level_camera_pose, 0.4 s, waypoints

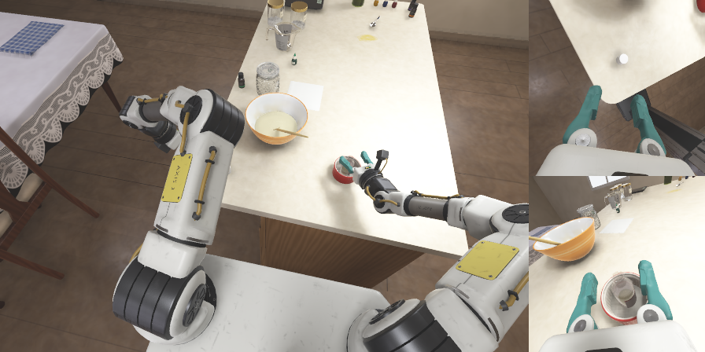R 281 716 530, -26 25 93, 96 0 27, 58. L -223 664 525, 45 88 11, 62 -22 -75, 42. Camera 818, 0 84 54, 100 0 0
R570679383474525593596500527058 L444666381545588511562478425042

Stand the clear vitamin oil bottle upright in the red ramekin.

R573666371475542587596500527058
